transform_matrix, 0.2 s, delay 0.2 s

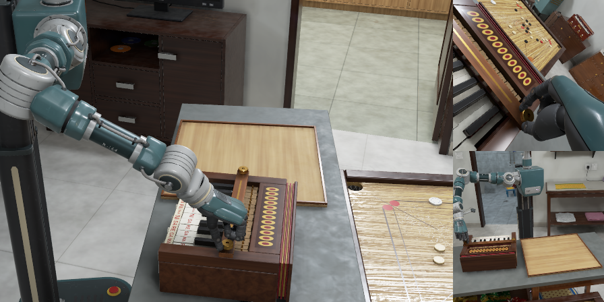R 416 -561 147, 1 -1 -100, 100 9 1, 4, tips 7 32 125, 25 57 126, 6 45 69, -10 42 62, -22 41 56. Base. Camera 259 -1616 960, 12 86 -49, 99 -13 2
matrix: -0.085 0.996 0.008 0.416 0.996 0.086 -0.012 -0.561 -0.013 0.007 -1.000 0.147; gripper: 0.004; thumb: 0.007 0.032 0.125; index: 0.025 0.057 0.126; middle: 0.006 0.045 0.069; ring: -0.010 0.042 0.062; little: -0.022 0.041 0.056
base: 0.000 0.000 0.000

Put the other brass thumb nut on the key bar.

matrix: -0.085 0.996 0.010 0.417 0.996 0.085 -0.013 -0.561 -0.013 0.008 -1.000 0.147; gripper: 0.000; thumb: 0.019 0.044 0.120; index: 0.018 0.050 0.122; middle: 0.006 0.045 0.068
base: 0.000 0.000 0.001
